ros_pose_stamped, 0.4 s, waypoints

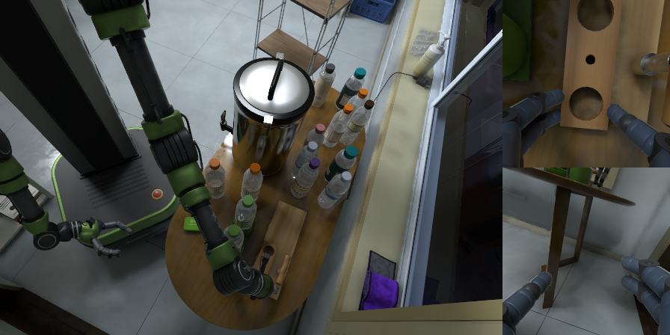R 319 -36 352, 69 70 -20, 71 -60 36, 76, tips 0 -47 145, 12 46 147, -12 46 146. L 665 319 472, -13 16 -98, 78 63 0, 46, tips 0 31 144, 12 -32 146, -12 -32 146. Base. Camera 717 173 1435, -38 29 -88, 46 88 9
right_pose: {position: {x: 0.3191, y: -0.0359, z: 0.3516}, orientation: {x: -0.645, y: -0.428, z: -0.620, w: 0.131}}
right_gripper: {position: 0.0762}
right_thumb: {thumb_x: 0.0000, thumb_y: -0.0471, thumb_z: 0.1452}
right_index: {index_x: 0.0115, index_y: 0.0463, index_z: 0.1467}
right_middle: {middle_x: -0.0115, middle_y: 0.0460, middle_z: 0.1461}
left_pose: {position: {x: 0.6650, y: 0.3188, z: 0.4715}, orientation: {x: -0.429, y: -0.897, z: -0.044, w: 0.096}}
left_gripper: {position: 0.0456}
left_thumb: {thumb_x: 0.0000, thumb_y: 0.0307, thumb_z: 0.1444}
left_index: {index_x: 0.0115, index_y: -0.0320, index_z: 0.1462}
left_middle: {middle_x: -0.0115, middle_y: -0.0321, middle_z: 0.1462}
base: {forward: 0.0000, left: 0.0000, turn_left: 0.000}

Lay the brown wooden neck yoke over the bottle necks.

right_pose: {position: {x: 0.3191, y: -0.0361, z: 0.3516}, orientation: {x: -0.645, y: -0.428, z: -0.620, w: 0.131}}
right_thumb: {thumb_x: 0.0000, thumb_y: -0.0474, thumb_z: 0.1452}
right_index: {index_x: 0.0115, index_y: 0.0460, index_z: 0.1470}
right_middle: {middle_x: -0.0115, middle_y: 0.0464, middle_z: 0.1461}
left_pose: {position: {x: 0.6648, y: 0.3185, z: 0.4835}, orientation: {x: -0.429, y: -0.897, z: -0.045, w: 0.096}}
left_gripper: {position: 0.0310}
left_thumb: {thumb_x: 0.0000, thumb_y: 0.0030, thumb_z: 0.1352}
left_index: {index_x: 0.0115, index_y: -0.0083, index_z: 0.1393}
left_middle: {middle_x: -0.0115, middle_y: -0.0081, middle_z: 0.1402}
